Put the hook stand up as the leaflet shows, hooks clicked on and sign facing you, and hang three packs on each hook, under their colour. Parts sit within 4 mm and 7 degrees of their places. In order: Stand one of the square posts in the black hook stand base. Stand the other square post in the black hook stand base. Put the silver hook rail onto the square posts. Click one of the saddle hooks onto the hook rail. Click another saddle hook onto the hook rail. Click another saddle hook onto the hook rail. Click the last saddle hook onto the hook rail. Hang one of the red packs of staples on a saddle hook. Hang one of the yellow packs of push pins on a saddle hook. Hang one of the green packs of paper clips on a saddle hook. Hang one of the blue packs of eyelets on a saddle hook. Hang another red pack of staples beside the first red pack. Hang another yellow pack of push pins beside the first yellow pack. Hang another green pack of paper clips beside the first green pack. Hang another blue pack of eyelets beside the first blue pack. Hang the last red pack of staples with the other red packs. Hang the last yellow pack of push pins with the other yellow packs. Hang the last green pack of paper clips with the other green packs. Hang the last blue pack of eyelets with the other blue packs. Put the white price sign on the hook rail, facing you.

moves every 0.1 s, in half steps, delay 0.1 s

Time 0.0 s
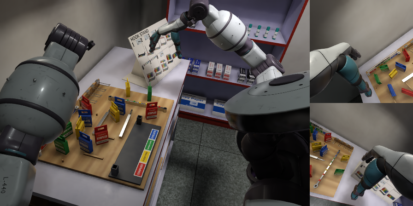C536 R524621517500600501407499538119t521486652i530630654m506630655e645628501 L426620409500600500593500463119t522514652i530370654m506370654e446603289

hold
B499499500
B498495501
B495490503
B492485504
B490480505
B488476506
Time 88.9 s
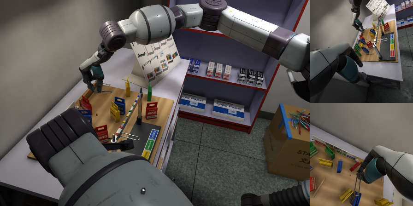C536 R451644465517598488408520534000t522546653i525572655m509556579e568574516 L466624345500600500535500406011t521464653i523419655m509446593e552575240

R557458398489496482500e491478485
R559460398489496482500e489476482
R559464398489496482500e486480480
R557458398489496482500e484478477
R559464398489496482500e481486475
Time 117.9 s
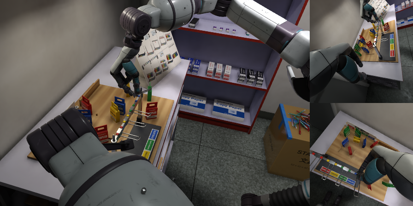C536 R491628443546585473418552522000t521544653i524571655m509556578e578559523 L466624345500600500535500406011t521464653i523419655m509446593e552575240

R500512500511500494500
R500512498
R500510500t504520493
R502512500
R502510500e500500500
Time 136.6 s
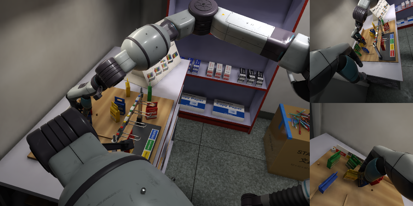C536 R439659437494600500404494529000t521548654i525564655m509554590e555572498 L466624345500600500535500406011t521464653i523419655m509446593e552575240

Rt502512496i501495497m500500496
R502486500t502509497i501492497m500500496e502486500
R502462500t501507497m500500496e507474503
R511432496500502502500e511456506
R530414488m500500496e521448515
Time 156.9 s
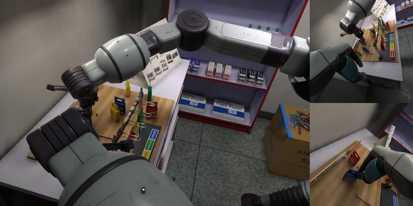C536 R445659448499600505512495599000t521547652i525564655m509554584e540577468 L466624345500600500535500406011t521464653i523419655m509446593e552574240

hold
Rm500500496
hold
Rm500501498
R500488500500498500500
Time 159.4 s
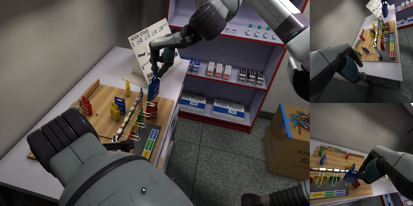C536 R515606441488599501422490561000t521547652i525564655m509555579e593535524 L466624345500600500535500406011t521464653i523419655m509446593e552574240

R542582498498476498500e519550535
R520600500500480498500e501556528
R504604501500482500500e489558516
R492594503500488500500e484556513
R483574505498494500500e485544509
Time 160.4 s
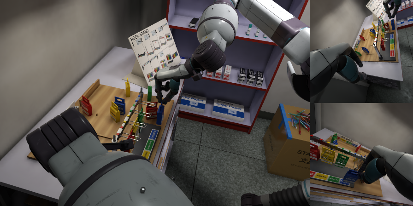C536 R519635441488599498411490544000t521547652i525564655m509555579e594553532 L466624345500600500535500406011t521464653i523419655m509446593e552574240

hold
R491502506500504502500
R483504509501506504500
R477506510501506504500
R477504508501504504500
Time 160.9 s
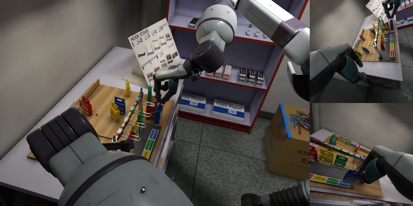C536 R517636442486599499412489546000t521547652i525564655m509555579e594553532 L466624345500600500535500406011t521464653i523419655m509446593e552574240

R475504509
R475502507
R471502507e493498493
R467500508
R465500508
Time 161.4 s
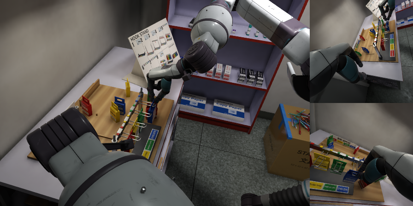C536 R511637444485599499413487548000t521547652i525564655m509555579e592554531 L466624345500600500535500406011t521464653i523419655m509446593e552574240

R467502508
R477504506
R489504504
R496502501
hold
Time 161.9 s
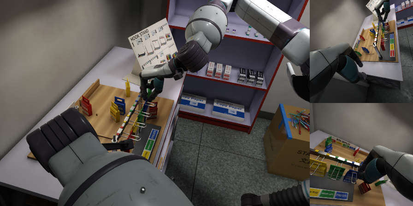C536 R505637446485599499413488548000t521547652i525564655m509555579e590555531 L466624345500600500535500406011t521464653i523419655m509446593e552574240

R500500500
hold
hold
R500502500t501504499i501496499
Rt500499500i500499500
R500502500i500501500
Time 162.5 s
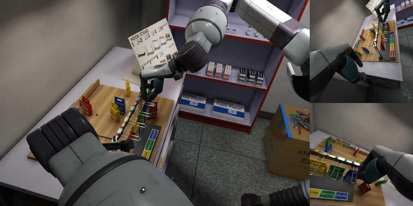C536 R505637446485599499413487548000t521547653i525565655m509555579e590556531 L466624345500600500535500406011t521464653i523419655m509446593e552574240

hold
R500500500t500500499i499503500
R500494500t500500499i499507501
R500472502500502498500t500496499i498512501m500500501e505478495
R503452508500508498500t501493500i498517500m500499507e512470498
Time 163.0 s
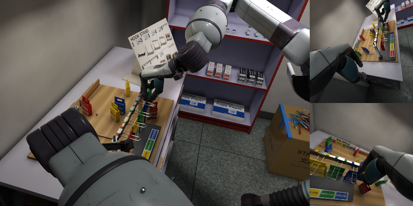C536 R505637446485599499413487548000t521544652i525564655m509555579e590556531 L466624345500600500535500406011t521464653i523419655m509446593e552574240

R515452528500526498500i498515500m500498509e514470499
R529474550499546496500t500498501i499504499m500499509e508480497
R536490567499562494500t500501501i500498500m500500506e501488496
R537502573501568492500t500503501m500501504e495494495
R535516569501570492500e486502492
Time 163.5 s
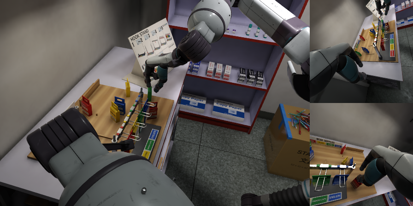C536 R510629455487599501429490570007t521538653i523578655m509553589e593550531 L466624345500600500535500406011t521464653i523419655m509446593e552574240

R531534559501568492500m500501502e475512486
R522562543501564492500e458528479
R513588528501558492500e447542477
R506600513501542494500m500500501e444550473
R503594504501526496500
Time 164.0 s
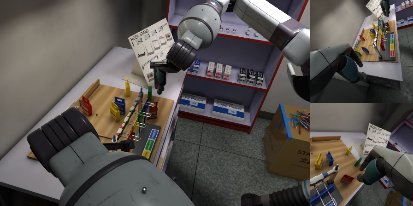C536 R517643468496600504481495598005t521540654i524576655m509555592e587555528 L466624345500600500535500406011t521464653i523419655m509446593e552574240

R502558500502512498500
R500522500
hold
hold
hold
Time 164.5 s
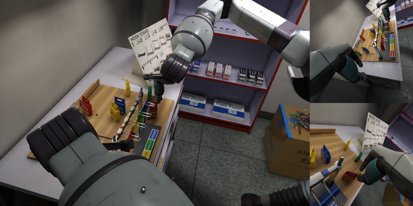C536 R517653468497600505488495599005t521540654i524576655m509555593e581562526 L466624345500600500535500406011t521464653i523419655m509446593e552574240

R500512500t500505500i501496500
R498524500t500506500i501495500
R498532498500502500500t500506500i501494500
R498528498t500506500i501494500
R500518498t500506500i501494500
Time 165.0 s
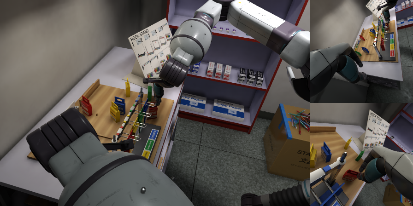C536 R516656468497600505489495599000t522545654i524571655m509555593e580564526 L466624345500600500535500406011t521464653i523419655m509446593e552574240

Rt500502499i500497499
Rt500505498i500495498m500500499
Rt501508497i501492497m500499496
Rt501510497i502491497
Rt501509497m500500496
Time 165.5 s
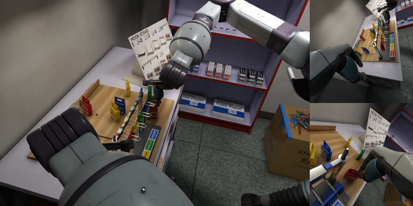C536 R516659468497600505489495599000t521549653i525567655m509554592e579566525 L466624345500600500535500406011t521464653i523419655m509446593e552574240

Rm500500496
Ri501491497m500500496
Rm500500496
R500486500e502488498
R500462500m500500496e506474497
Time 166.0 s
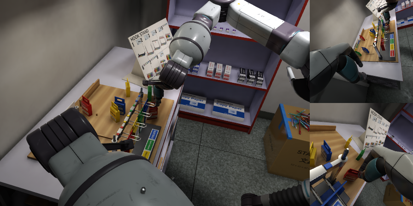C536 R516659468497600505489495599000t521550653i525567655m509554584e579566525 L466624345500600500535500406011t521464653i523419655m509446593e552574240

R500430500e517458503
R498402500m500500496e523450504
R500388500e527444503
R498374498m500501498e529438501
R499376496502498500500e526420489
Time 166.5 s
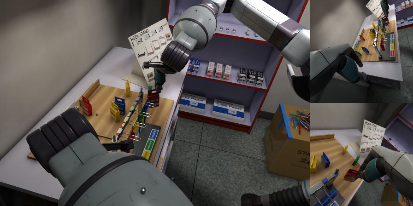C536 R516641468497600505489495599000t521550653i525567655m509554580e584556526 L466624345500600500535500406011t521464653i523419655m509446593e552575240

R498384490502496500500e525412481
R497398472500492500500e516422475
R495422452500484500500e501448473
R493448426500476500500e484464466
R491472404500466500500e468474457
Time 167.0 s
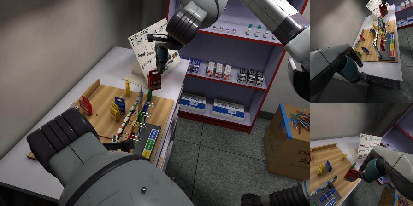C536 R516612461496600506481494598000t521550653i525567655m509555579e589538522 L466624345500600500535500406011t521464653i523419655m509446593e552574240

R490488386500462502500e457480451
R490494378501458504500e452484446
R489498374499456504500e451488442
R491500374498456502500e453488441
R490502376498456502500e454490439
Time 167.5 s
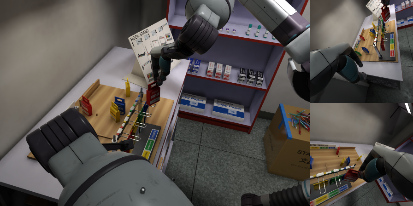C536 R513610432492600505449492586000t521550653i525567655m509555579e578532509 L466624345500600500535500406011t521464653i523419655m509446593e552574240

R490502376498456502500e454494439
R491508380498458502500e455502443
R492514388496460503500e453524454
R492534408497462505500
R492556432497466505500
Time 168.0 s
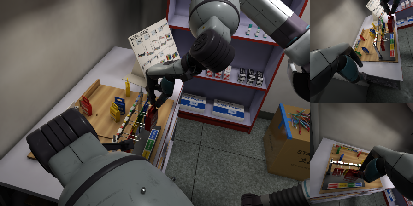C536 R511612402490599502422491562000t521550653i525567655m509555579e566532493 L466624345500600500535500406011t521464653i523419655m509446593e552574240

R495580460498472502500
R495596483498478500500e474554505
R489594498498484502500e479554510
R481576506e484548511
R481552507498496500500e491532508
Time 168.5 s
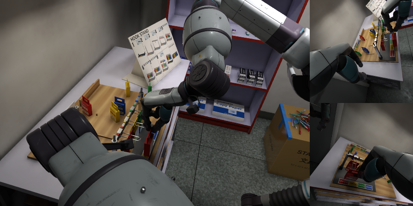C536 R509632395488599500411490545000t521550653i525567655m509555579e558543490 L466624345500600500535500406011t521464653i523419655m509446593e552574240

R489524506e497518507
R496506503498500500500e501506506
Re500502502
hold
R498500502
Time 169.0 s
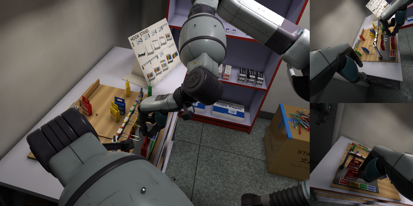C536 R507636395488599499411490544000t521550653i525567655m509555579e556548491 L466624345500600500535500406011t521464653i523419655m509446593e552574240

R493504505496502501500
R485504509494504501500
R479504510496504501500
R477502510
R477504506
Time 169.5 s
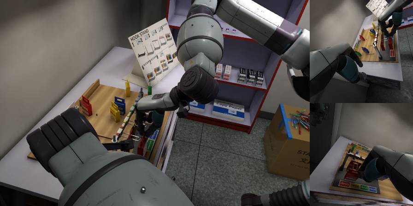C536 R503637397488599496412491546000t521550653i525567655m509555579e557550493 L466624345500600500535500406011t521464653i523419655m509446593e552574240

R478506504e500500502
R482508503
R489506504t502508498m500501500
hold
hold
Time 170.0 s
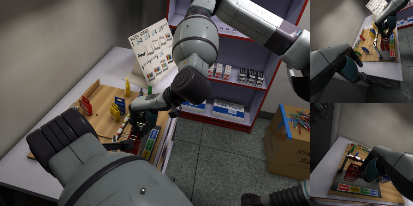C536 R499638398488599496412491546000t521550653i525567655m509555579e557551493 L466624345500600500535500406011t521464653i523419655m509446593e552575240

hold
R500502500t502506498i501493498
Rt500502499i500498499
Rt500499500i500501500
hold
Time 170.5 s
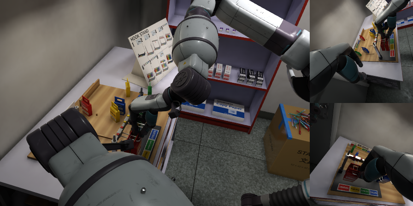C536 R499639398488599496412491546000t521549653i525567655m509556579e557551493 L466624345500600500535500406011t521464653i523419655m509446593e552575240

Rt500499500i500501500
R500494500t500499500i500501500
R500474500t500497500i499503500
R495452507500498500500t500493500i499507500m500499503
R484448533500488498500m500499504e536476540
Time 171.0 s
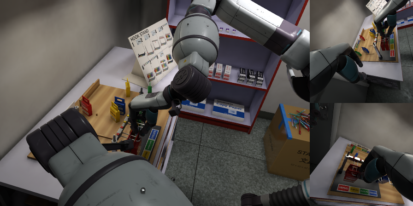C536 R499637398488599496412491546000t521547653i525570655m509556579e557550493 L466624345500600500535500406011t521464653i523419655m509446593e552575240

R471458564502476498500m500499509e556482571
R459468589502468500500m500500505e569496591
R451476602502464500500m500500503e577510600
R446484607502460500500m500500503e579522598
R447488609502460500500e579524591
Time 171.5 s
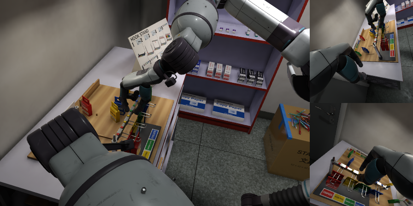C536 R490626416490599496403491524004t521541653i524576655m509555587e570547510 L466624345500600500535500406011t521464653i523419655m509446593e552574240

R448498609500460500500e573528578
R448506607500460500500m500500503e565528566
R450520605502458500500
R451534600502458500500m500500503
R454554594502460500500
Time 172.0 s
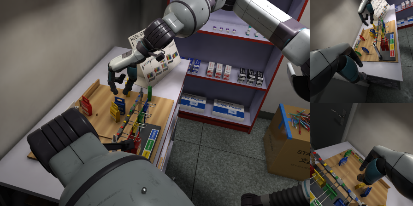C536 R479627439492600496401492493004t521541653i524576655m509554591e586553527 L466624345500600500535500406011t521464653i523419655m509446593e552574240

R457568587502460502500e514548524
R462580580502462502500
R464582571502464500500
R475582553500472500500
R484570533500482500500e492552503
